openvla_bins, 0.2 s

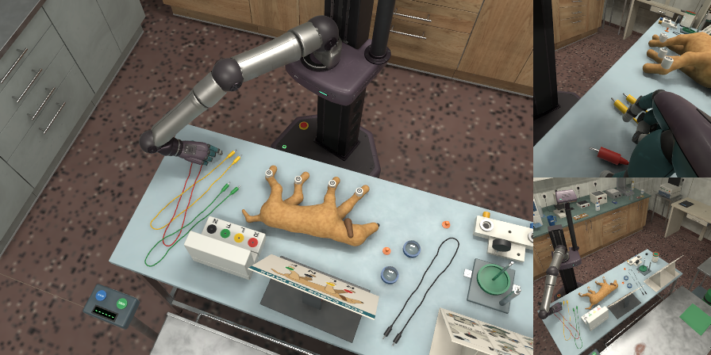R -206 -93 1803, 31 11 94, 93 14 -33, 46, tips 16 5 123, 15 90 124, 6 43 74, -10 40 66, -21 39 59. Camera 1547, -7 -47 -88

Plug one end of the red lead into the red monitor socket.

115 129 130 128 128 128 119 128 129 126 128 125 124 128 128 128 128 128 128 128 128 128
